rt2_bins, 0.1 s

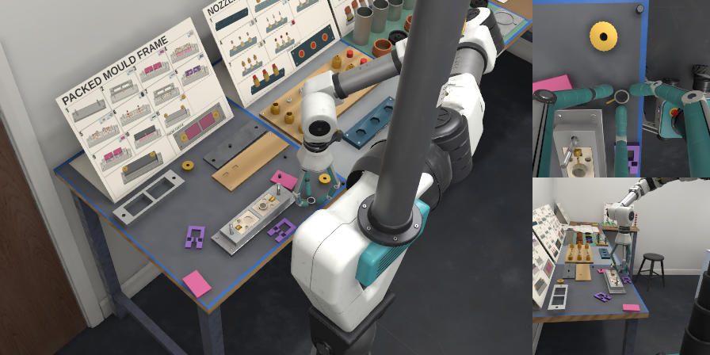R 349 -323 817, -1 0 -100, -86 51 1, 25, tips 0 -19 200, 17 10 200, -16 9 200. Base. Camera -283 517 2182, 43 -46 -78, -72 -69 1

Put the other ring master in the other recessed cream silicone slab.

0 128 128 128 128 128 128 217 128 128 128 128 128 128 128 128 128 128 128 128
